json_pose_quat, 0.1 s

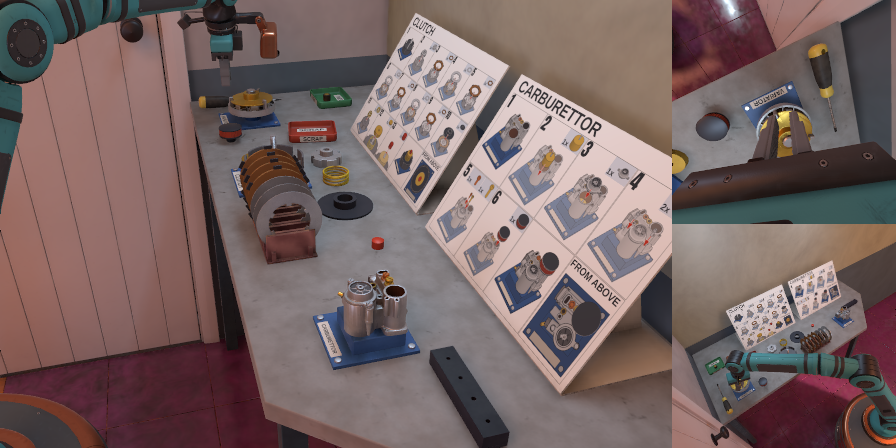R 591 702 109, 1 20 -98, 12 97 20, 17. Camera 527 -830 581, 18 85 -50, 98 -21 0
{"arm": {"position": [0.591, 0.702, 0.109], "rotation": [0.000, -0.062, -0.993, -0.100], "gripper": 0.017}}

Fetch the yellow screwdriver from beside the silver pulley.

{"arm": {"position": [0.580, 0.770, 0.101], "rotation": [0.005, -0.006, -0.994, -0.108]}}
